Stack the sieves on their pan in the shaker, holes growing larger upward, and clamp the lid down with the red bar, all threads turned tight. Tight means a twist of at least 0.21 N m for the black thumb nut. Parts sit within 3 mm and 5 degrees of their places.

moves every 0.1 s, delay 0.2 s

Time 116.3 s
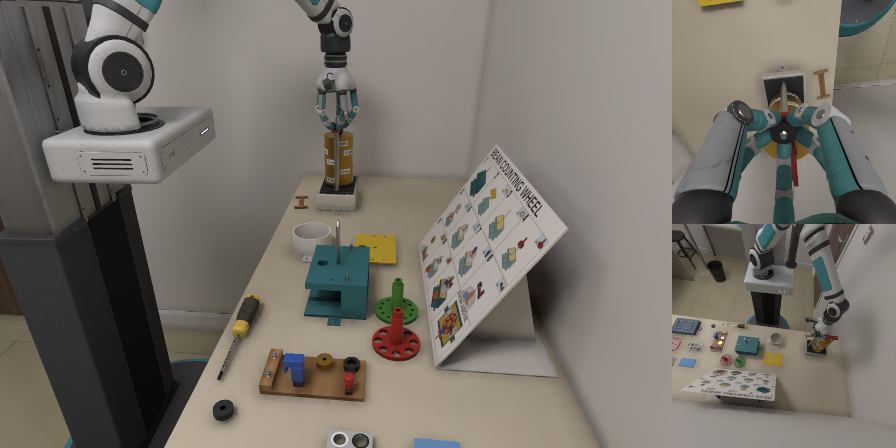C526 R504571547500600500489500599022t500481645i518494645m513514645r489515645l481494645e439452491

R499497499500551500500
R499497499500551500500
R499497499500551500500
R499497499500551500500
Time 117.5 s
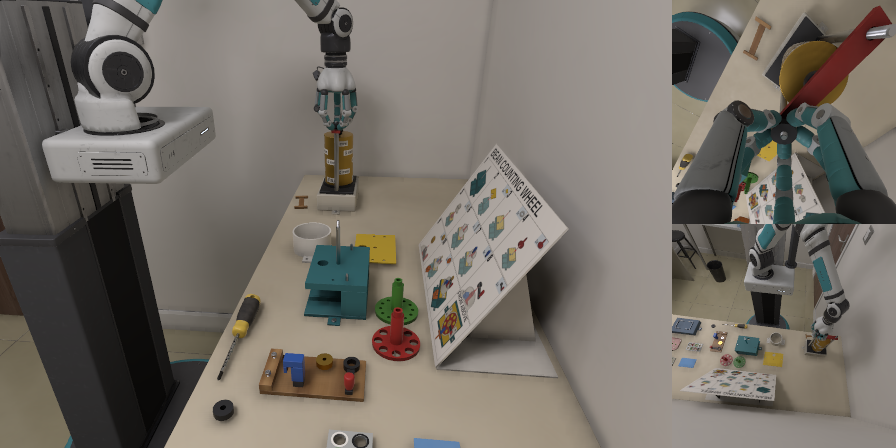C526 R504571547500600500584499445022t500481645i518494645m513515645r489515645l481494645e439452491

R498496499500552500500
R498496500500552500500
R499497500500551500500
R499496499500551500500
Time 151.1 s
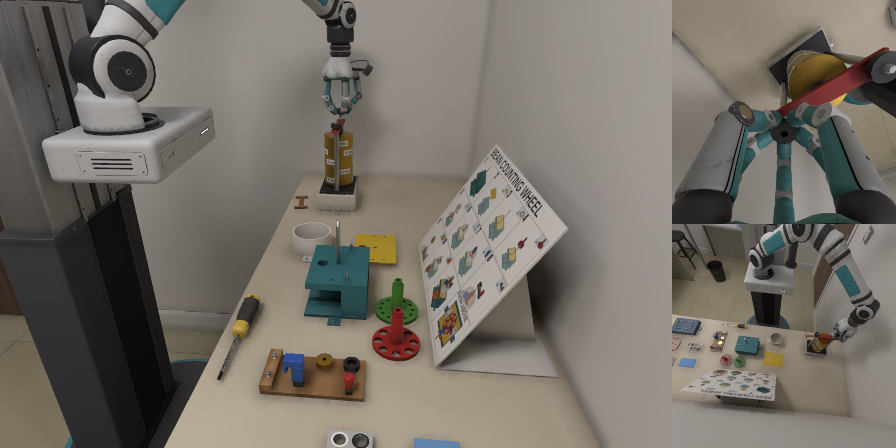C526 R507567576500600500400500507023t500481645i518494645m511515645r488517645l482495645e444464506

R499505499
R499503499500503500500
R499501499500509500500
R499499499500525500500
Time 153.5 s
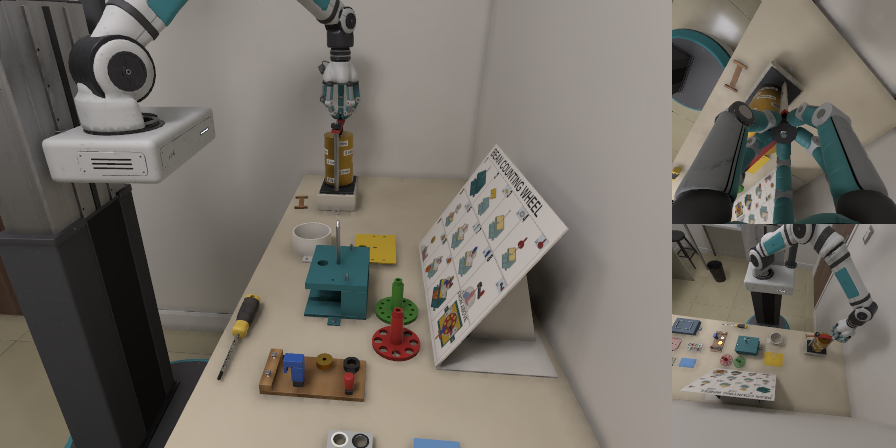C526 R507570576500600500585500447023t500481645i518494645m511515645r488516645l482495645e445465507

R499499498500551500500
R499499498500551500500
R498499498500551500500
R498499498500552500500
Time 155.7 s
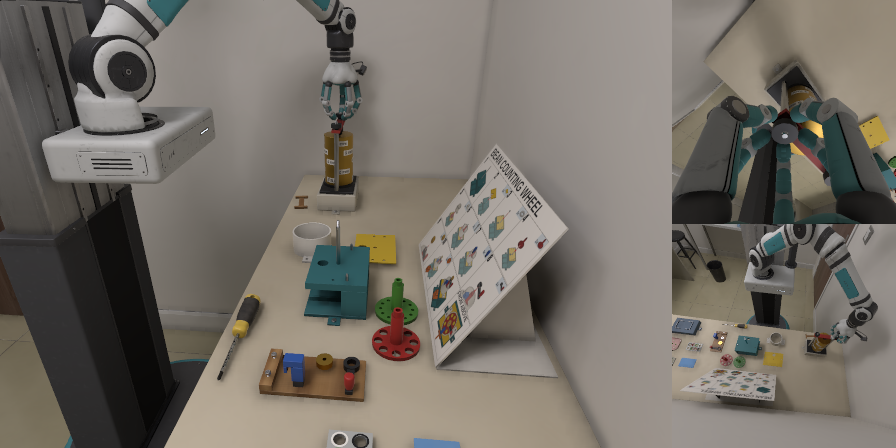C526 R507570576500600500504500400036t500474645i525492646m515521646r484521646l476493645e445465507

R499499499501450500500
R499499499500449500500i501500500
R499499499500449500500t500499500
R499499499500450500500
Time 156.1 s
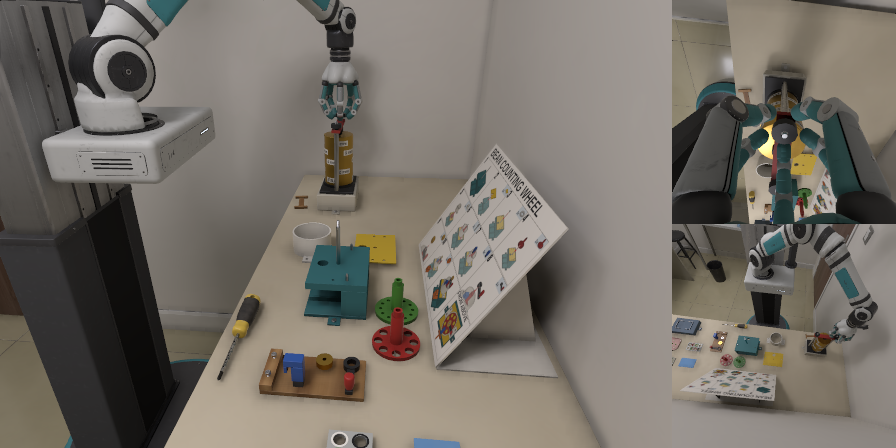C526 R507570577500600500579500439040t500472646i526491646m516522647r484522646l474492646e445465507

R499498499500450500500
R499498499500450500500
R499499499501450500500
R499499499501450500500
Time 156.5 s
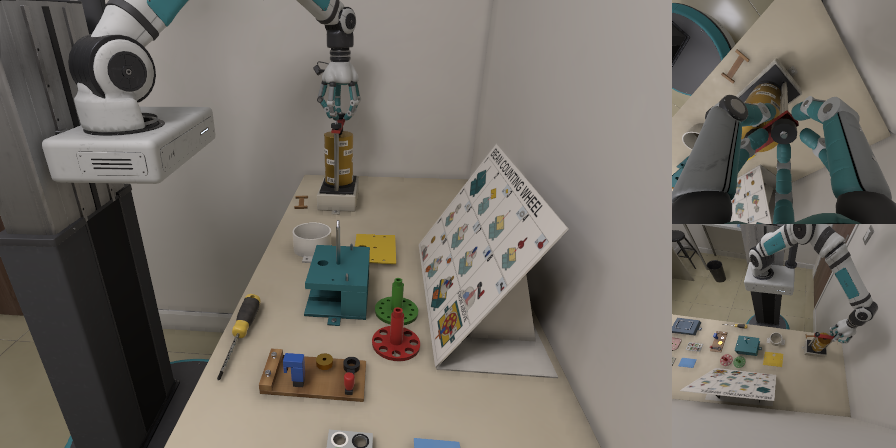C526 R507570577500600500599500512040t500472646i526491646m516522647r484522646l474492646e445465507

R499499499500450500500
R499499499500449500500
R499499499500449500500
R499498499500450499500
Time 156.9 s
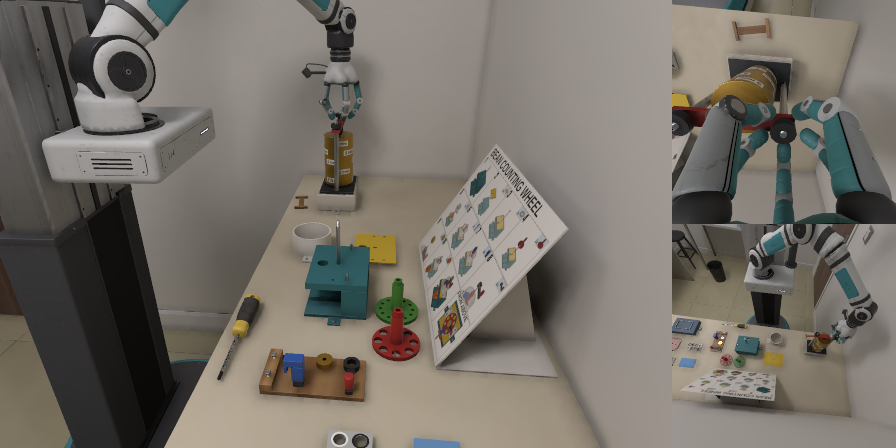C526 R507570577499600500563500578040t500472646i526491646m516522647r484522646l474492646e445465507

R499498499500450499500
R498499499500450500500
R498499499500450500500
R499499499500450500500
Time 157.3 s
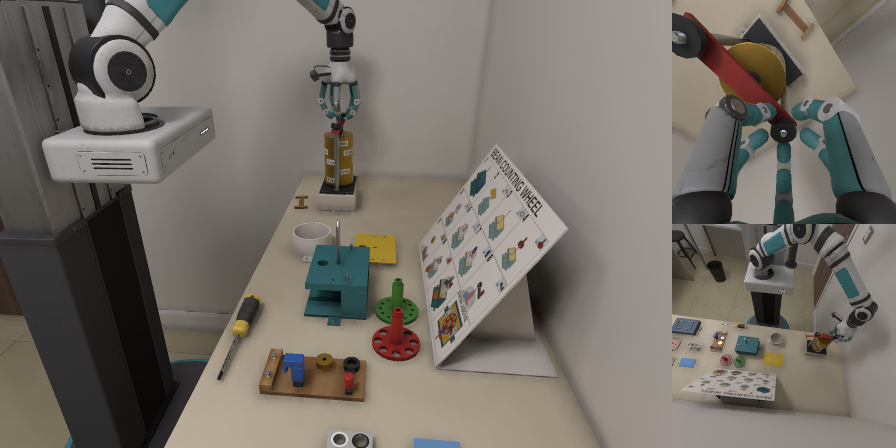C526 R507570577500600500500500600040t500472646i526491646m516522647r484522646l474492646e445465507

R499499499500450500500
R499499499500450500500
R499498499500449500500
R499499499500449500500
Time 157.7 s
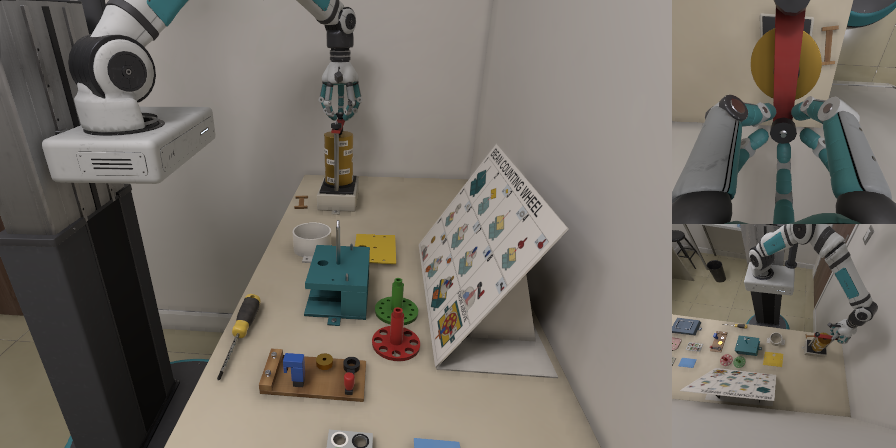C526 R507570577500600500430500572040t500472646i526491646m516522647r484522646l474492646e445465507

R499499499500450500500
R499499499500450500500
R499498499501450500500
R498498499501450500500
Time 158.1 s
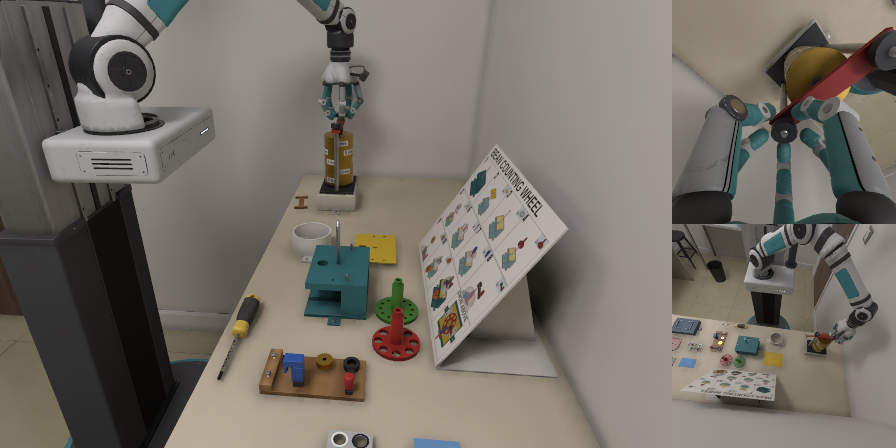C526 R507570577500600499400500502040t500472646i526491646m516522647r484522646l474492646e445465507

R499498499500463500500
R499499499500484500500
hold
hold
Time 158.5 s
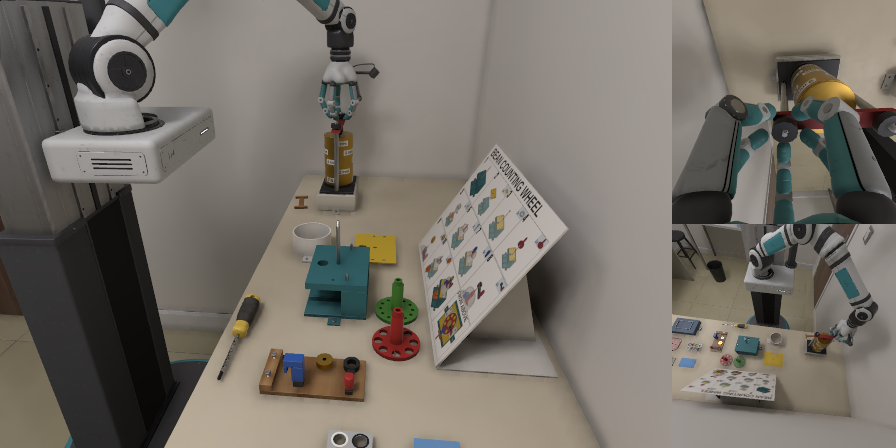C526 R507570577499600500413499451040t500472646i526491646m516522647r484522646l474492646e445465507

hold
Rt500503500i497501500m498497500r502497500l503501500
Rt500504500i496501500m497496500r503496500
R499499499500501499500t500504500m497496500l504501500
R499499499500502499500t500504500i496501500m497496500r503496500l504501500
R499499499500503500500t500504500i496501500m497496500r503496500l504501500
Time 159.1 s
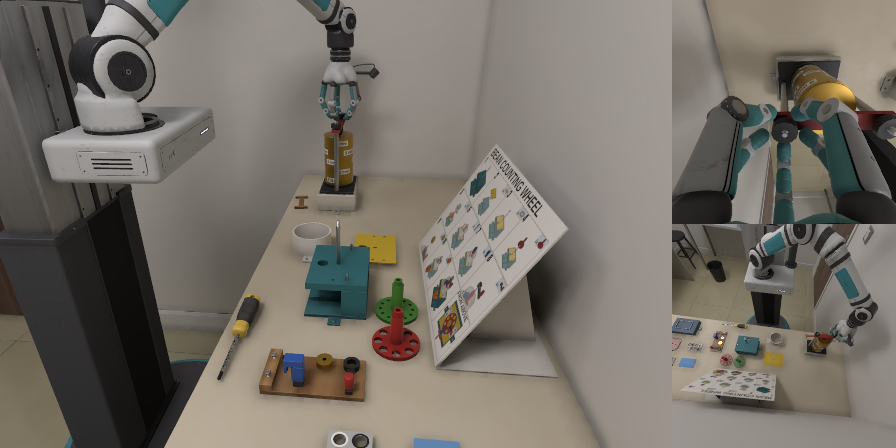C526 R507570577500600500412500452034t500475646i524492646m515520647r485520647l476492646e445465507

R499499499500507500500t500504500i496502500m498497500l504501500
R499499499500524500500t500502499i497501499m497496498r502497498l503501499
R498499499500541500500t500508495i488504493m491488492r508489492l512504493
R499499499500549500500t500515491i480507487m485481485r513481486l520506487
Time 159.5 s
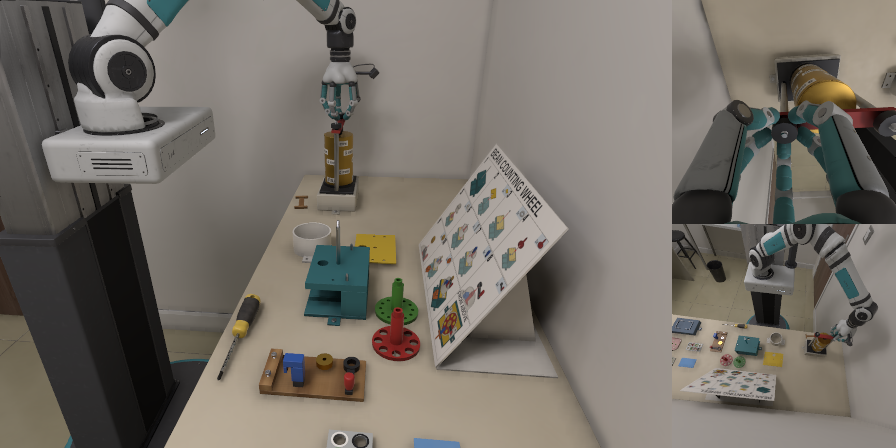C526 R507570577500600500405500469027t500478647i520493647m513517647r488517647l480494646e445465507

R499498499500550500500i480507487
R499497499500550500500t500517490i478509485m484480483r514479484l522507485
R499497499500551499500t500519489i476509483m484478482r515478482l524508484
R499497499500551499500
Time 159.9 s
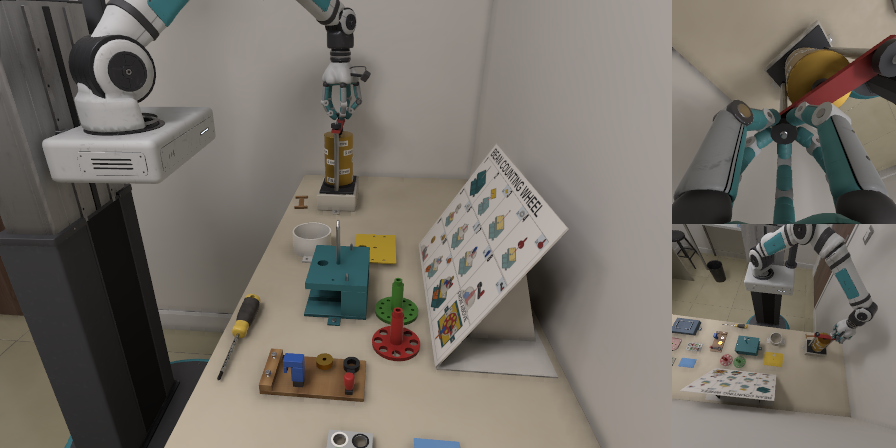C526 R507571576499600500406500534023t500479645i518493645m511515646r489516645l482494645e445465507

R498497499500550500500
R498497499500550500500
R498497499500550500500i476510484r514477483
R498497499500550500500
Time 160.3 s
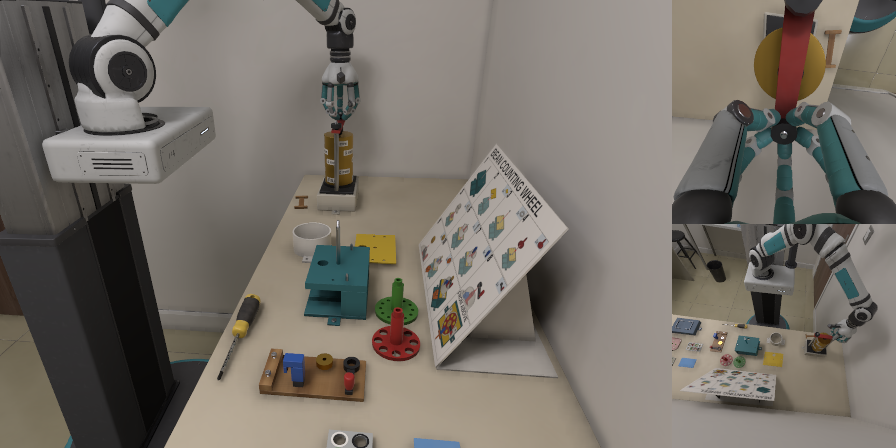C526 R507571577500600500466500594023t500480645i518493645m511515645r490516645l482494644e445465507

R498497499500551500500
R498497499500551500500
R498497499500550500500
R498497499500550500500
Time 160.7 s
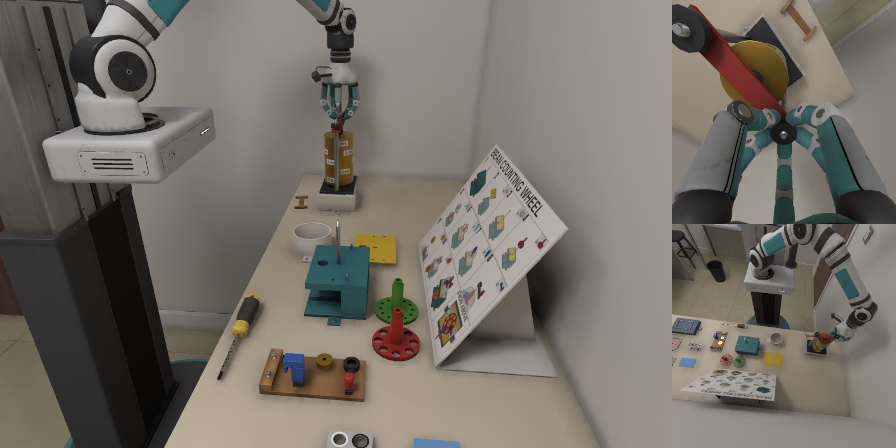C526 R507571576500600500533501595023t500480645i518493645m511515645r489516645l482494645e445465507

R498497499500551500500i477510484r513476482
R498497499500551500500
R498497499500550499500
R498497499500550499500
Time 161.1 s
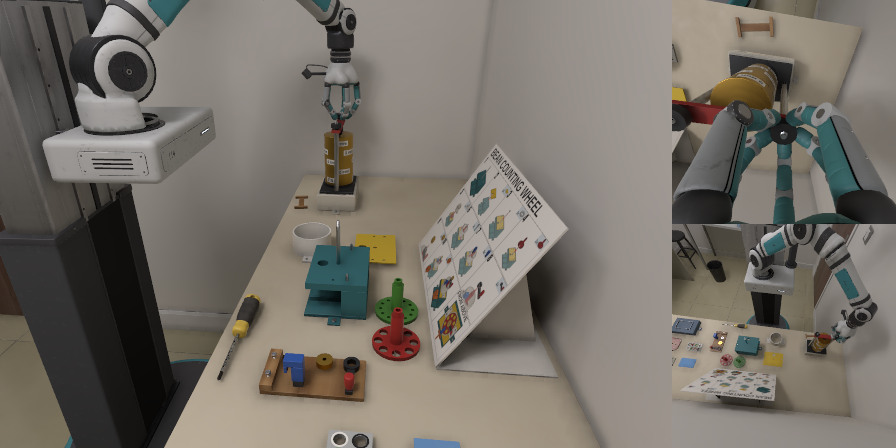C526 R507571576500600500589501545023t500480645i518494645m511516645r489516645l482494645e445465507

R498497499501550500500
R498497499501550500500
R498497500500551500500m486477482
R498497500500551500500
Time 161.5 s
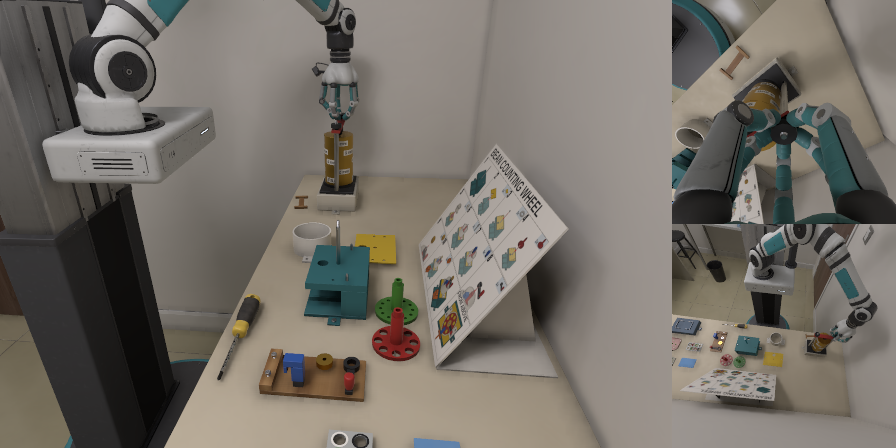C526 R507571576500600500595500470023t500480645i518494645m510516645r488515645l482494645e445465507

R498497500500550500500
R498497500500550500500
R498497500500550500500i476508484m487476482l523510484
R498497500501550500500
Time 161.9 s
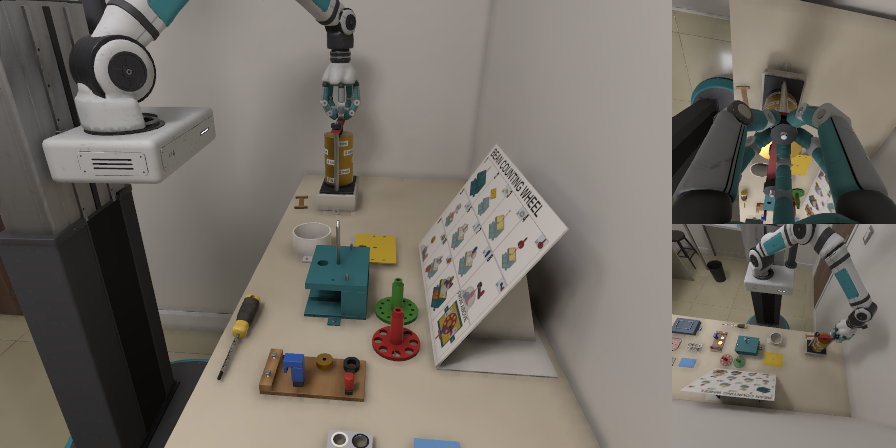C526 R507571576500600499538500408023t500480645i518494645m510516645r488515645l482493645e445465507

R498497500501551499500
R499497500500551499500
R499497500500537500500
R499497500500516500500
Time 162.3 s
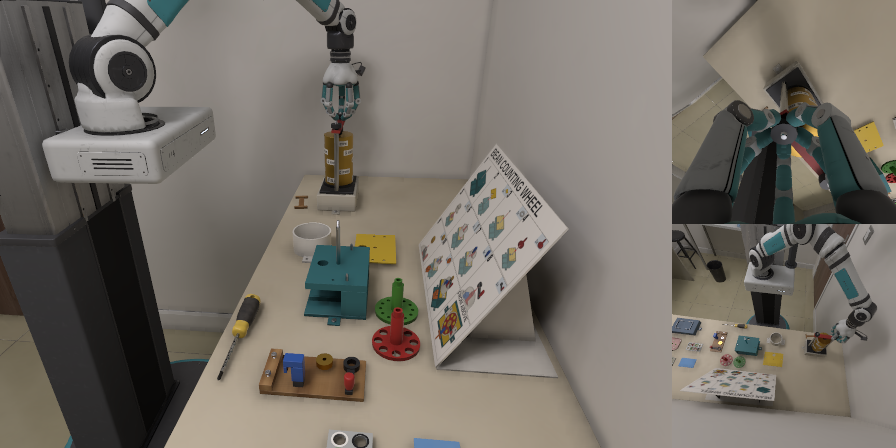C526 R507571576500600500472500404023t500480645i518494645m511515645r489515645l482494645e445465507

hold
hold
Rt500513493i483506490m490483489r510483489l517506490
Rt500504498i495502497m497495497r503495497l505502497
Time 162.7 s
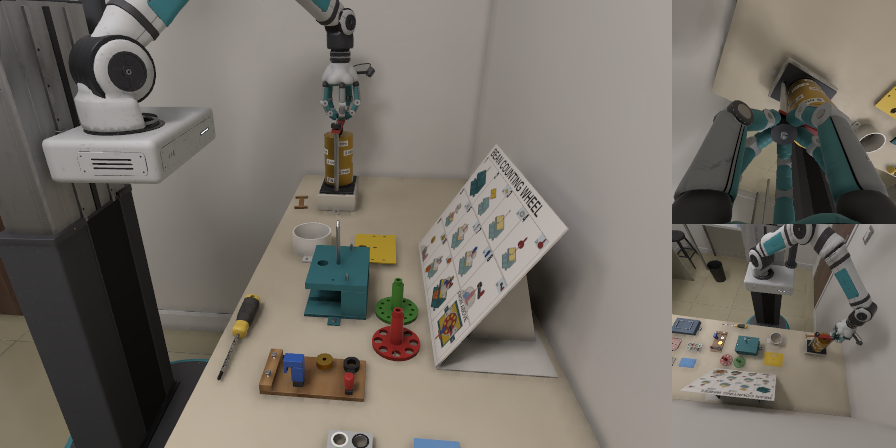C526 R507571576500600500449500414024t500480645i518493645m511516646r489516646l482494645e445465507

Rt500499500i501500500m500501500r499500500l499500500
R499498499500498500500
R499498499t500499500m500500499r500500499
Ri500500499r500500499l500500499
R499498499501497500500t500497499i502499499m502501499r498502499l497499499
R499498499501492500500t500495500i506498500m504505500r496505500l494498500
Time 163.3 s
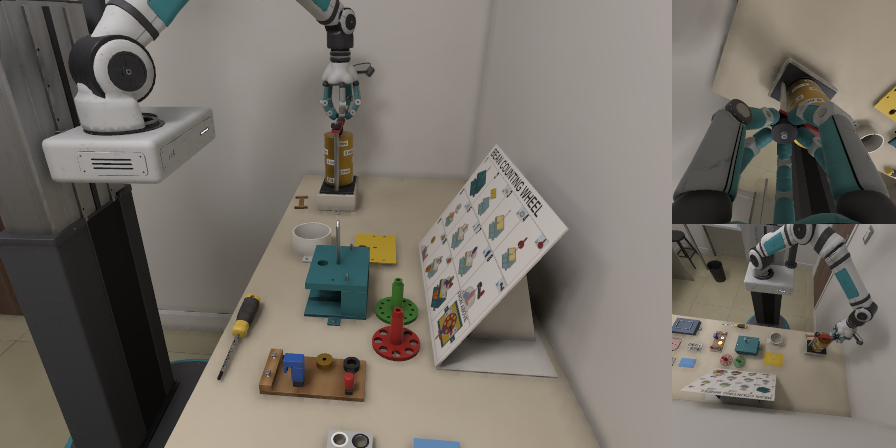C526 R507571576500600499451499413028t500478646i520493645m512518646r488518646l480494645e445465507

R499498498500476500500t500495501i506498501m505506500r495505501l494498501
R499499498500459500500m504505501r497504501l495498502
R499499499500451500500t500498501m502502501
R499499499500450500500
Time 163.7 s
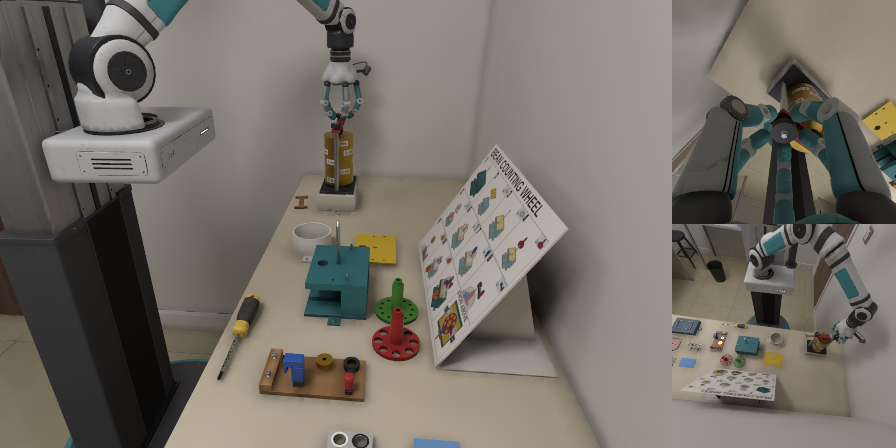C526 R507570576500600500495500400040t500473646i526491646m517524646r484523646l474492646e445465507

R499499499500450500500i501500501
R499498499500450500500
R499498499500450500500
R499499499501450500500
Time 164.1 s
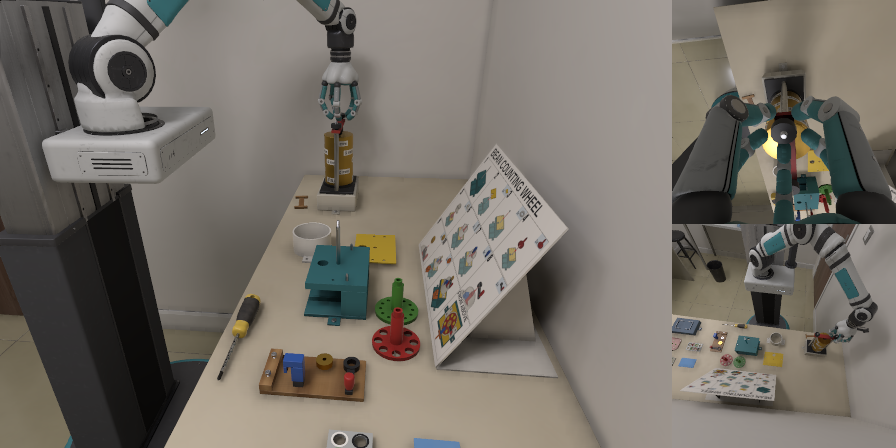C526 R507570576500600500558500419041t500472646i527491647m517524647r483523646l473491646e445465507

R499499499501449500500
R499499499500449500500
R498499499500450499500
R498499499500450500500
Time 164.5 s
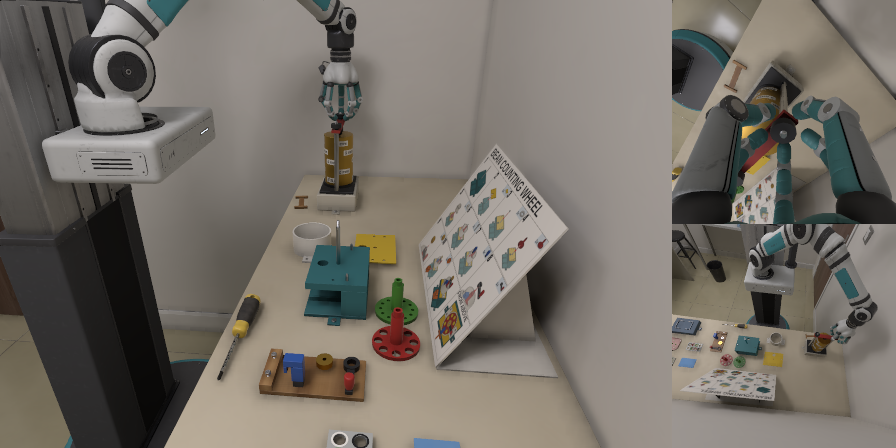C526 R507570576500600500599500483041t500472647i527491647m517524647r483523646l473491646e445465507

R499498499500450500500
R499499499500450500500
R499499499500450500500
R499499499500450500500
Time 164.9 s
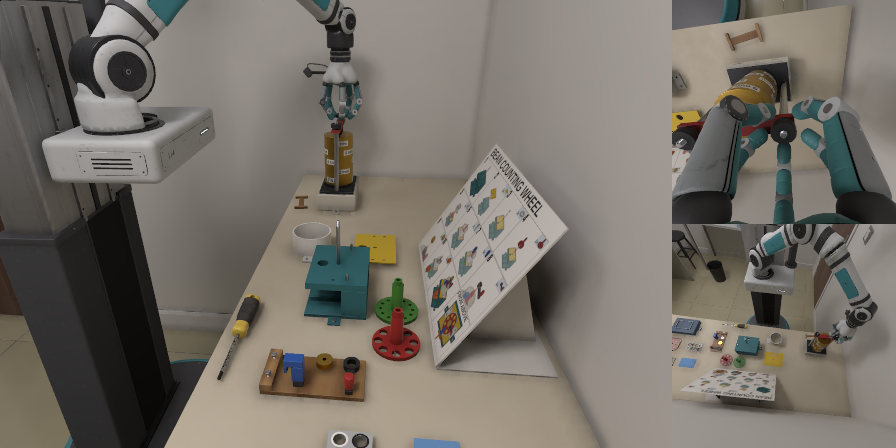C526 R507570576500600500582500557041t500472647i527491647m517524647r483523646l473491646e445465507

R499498499500450500500
R499498499500449500500
R499499499500449500500
R499499499500450500500
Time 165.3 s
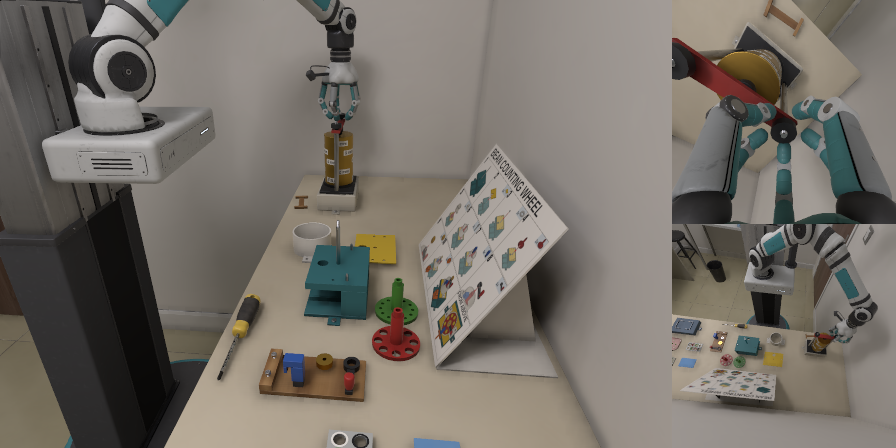C526 R507570576500600500519500598041t500472647i527491647m517524647r483523646l473491646e445465507

R499498499500450499500
R499498499501450499500
R498499499500450500500
R498499498500450500500
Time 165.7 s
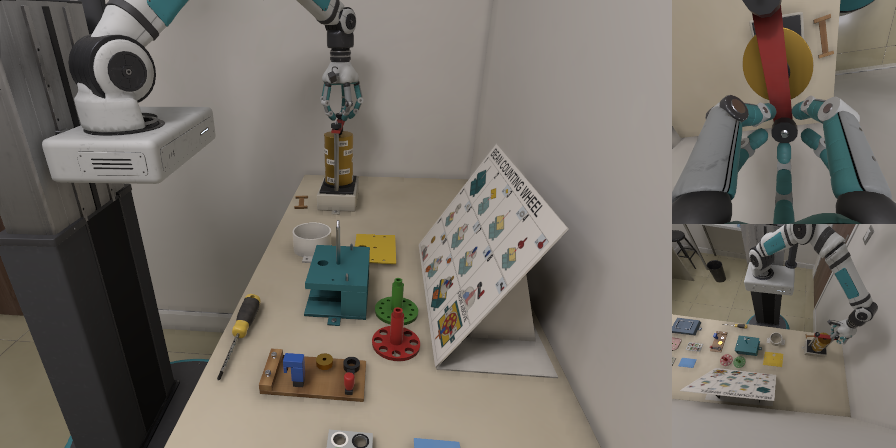C526 R507570577500600500445500584041t500472647i527491647m517524647r483523646l473491646e445465507

R499499499500450500500
R499499499500449500500
R499499499500449500500
R499498499500450500500
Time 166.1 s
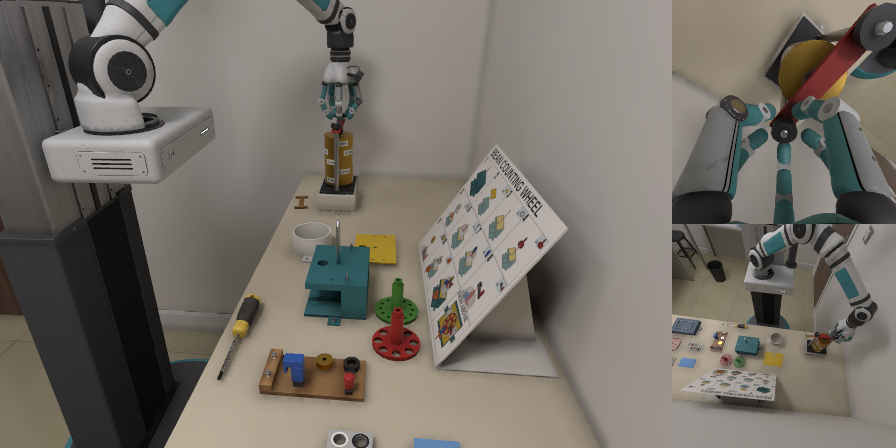C526 R507570576500600500402500521041t500472647i527491647m517524647r483523646l473491646e445465507

R499499499500450500500
R499499499500463500500
R499498499501484500500
hold
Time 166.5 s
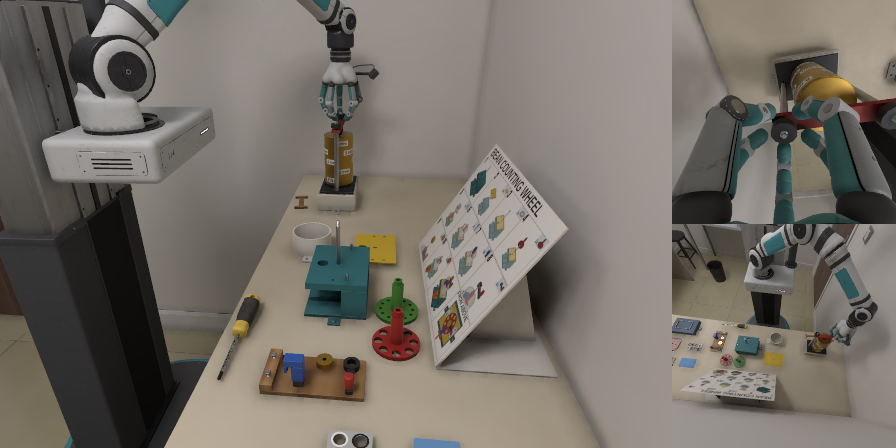C526 R507570576500600500411499454041t500472647i527491647m517524647r483523646l473491646e445465507

hold
Ri499500500
Rt500504500i496501500m498497500r501498501l503501501
R499499499500501499500t500505500i495502500m497496500r502497501l504501501
Rt500505500i495502500m497496500
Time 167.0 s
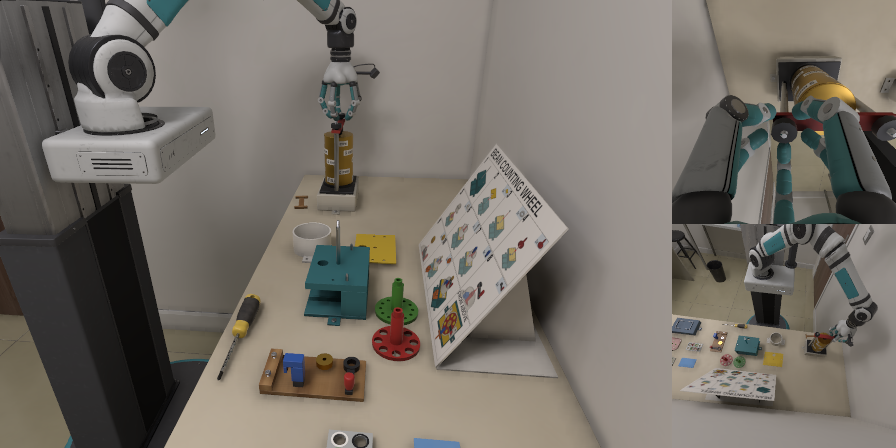C526 R507570576500600500413500451040t500472647i526491647m517523647r484523646l474491646e445465507

R498499499500502500500t500505500i495502500m497496500r503495500l506502500
R498499499500503500500t500504500i495501500m497496500r504495500
R499499499500507500500t500502499i496501498m498497498r502497498l504502498
R499499499500524500500t500508496i488504494m493490494r507490494l512504494
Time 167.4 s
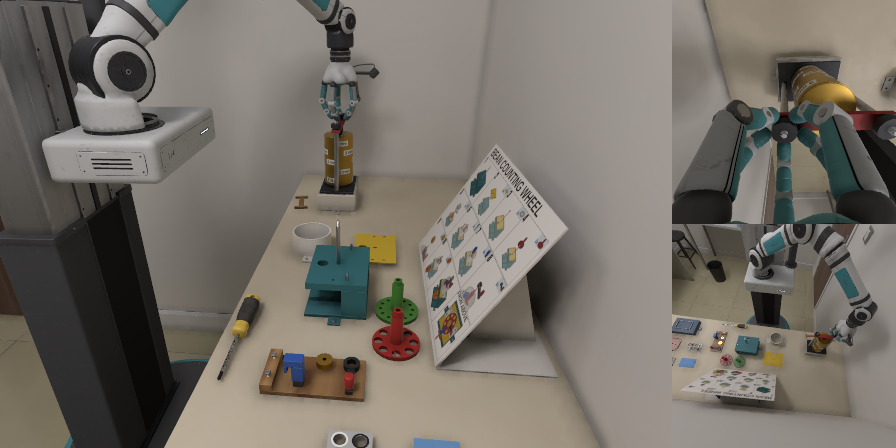C526 R507570576500600500411500455028t500479647i520493647m513518647r487518647l479493647e445465507

R499499499500542500500t500511494i484506491m490487491r509487491l516505491
R499498499500549500500t500512494i484506491m489486491r510486491l517505491
R499498499500550500500t500514493i480507488m487483489r512483489l520506488
R498498499500550500500r511484489
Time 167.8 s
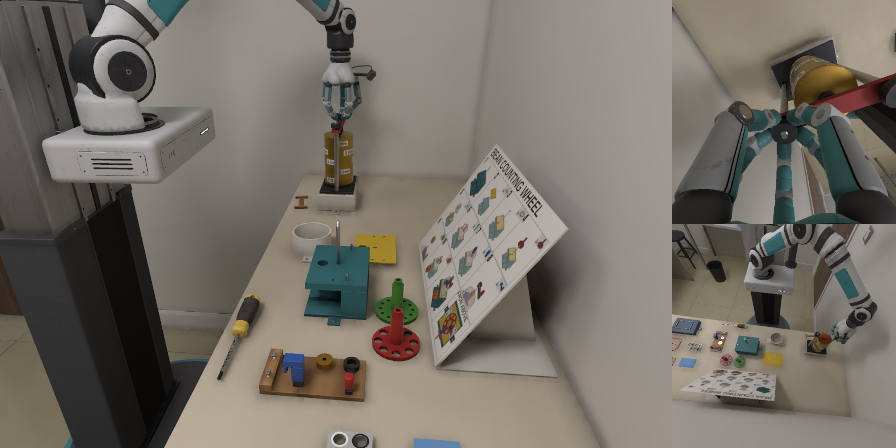C526 R507571576500600500401500516024t500481645i518494646m513516646r489516645l482494646e445465507

R498498499500550500500t500513493m487484489l519506489
R499498499500551500500i482506489m488486489r510485490l518506489
R499498499500551500500t500512494i483506490m488486490r510486491l517506490
R499498499500550500500
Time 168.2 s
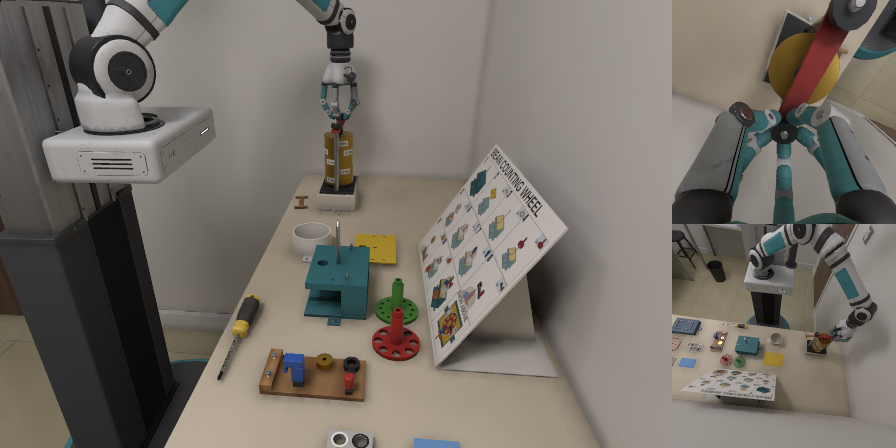C526 R507571576500600500441500580023t500481646i518494646m513516646r489516645l482494646e445465507

R499498499500550500500m489487491r509487492l516506491
R499498499500551500500t500511494i484506491
R499498499501551500500l516505491
R499498499501550499500i484505491m489488491r509488492l515505491
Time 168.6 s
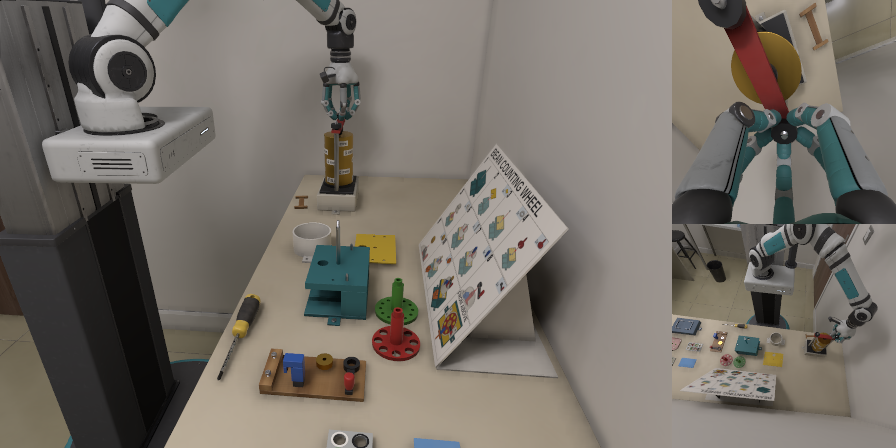C526 R507571576500600500504500600024t500481646i518494646m512516646r488516646l482494646e445465507

R499498499500550500500
R499498499500551500500
R499498499500551500500
R499498499500550500500
